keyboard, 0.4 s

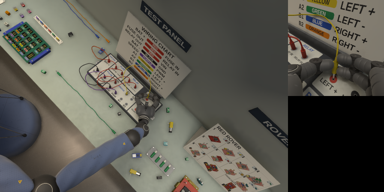R 212 1208 386, 22 42 88, 98 -7 -21, 5, tips 0 -16 159, 15 11 160, -15 12 160. Base. Camera 1277, 14 94 30, 99 -15 0

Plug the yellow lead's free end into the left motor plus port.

> a1 f7 s1 x5
